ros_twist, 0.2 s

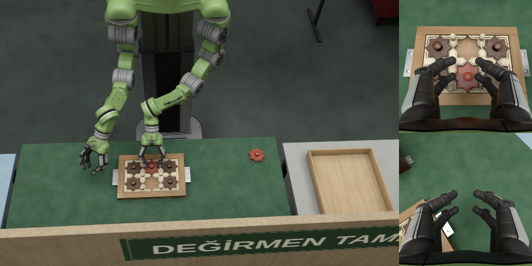R 586 -356 107, 51 -35 -79, -57 -82 0, 28, tips 18 -22 146, 18 22 146, -18 22 146, -18 -22 146. L 556 -99 66, 62 -3 -78, -4 -100 0, 35, tips 18 25 146, 18 -25 147, -18 -27 147, -18 27 147. Base. Camera 1506 -63 1674, -56 10 -82, 9 99 5

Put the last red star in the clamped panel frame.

right_twist: {linear: {x: 0.000, y: 0.000, z: 0.000}, angular: {x: 0.00, y: 0.00, z: 0.00}}
right_gripper: {position: 0.028}
right_thumb: {thumb_x: 0.000, thumb_y: 0.000, thumb_z: 0.000}
right_index: {index_x: 0.000, index_y: 0.000, index_z: 0.000}
right_middle: {middle_x: 0.000, middle_y: 0.000, middle_z: 0.000}
right_ring: {ring_x: 0.000, ring_y: 0.000, ring_z: 0.000}
left_twist: {linear: {x: -0.016, y: 0.172, z: 0.068}, angular: {x: 0.00, y: -0.01, z: 0.23}}
left_gripper: {position: 0.035}
left_thumb: {thumb_x: 0.000, thumb_y: 0.000, thumb_z: 0.000}
left_index: {index_x: 0.000, index_y: 0.000, index_z: 0.000}
left_middle: {middle_x: 0.000, middle_y: 0.000, middle_z: 0.000}
left_ring: {ring_x: 0.000, ring_y: 0.000, ring_z: 0.000}
cmd_vel: {linear: {x: 0.000, y: 0.000}, angular: {z: 0.00}}
